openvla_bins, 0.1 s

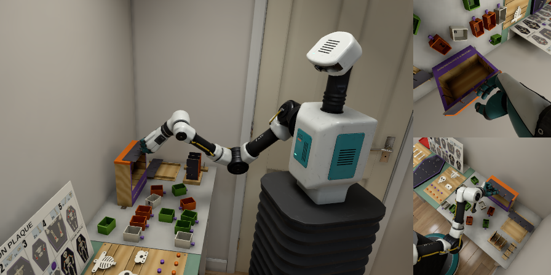R -271 31 1344, -66 3 75, -43 80 -41, 14, tips 15 33 124, 24 62 125, 6 62 125, -10 40 66, -21 39 59. Base. Camera 831, 5 -92 -39

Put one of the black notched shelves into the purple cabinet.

130 130 128 147 114 121 42 128 128 128 128 128 128 128 128 128 128 128 128 128 128 128 128 128 128
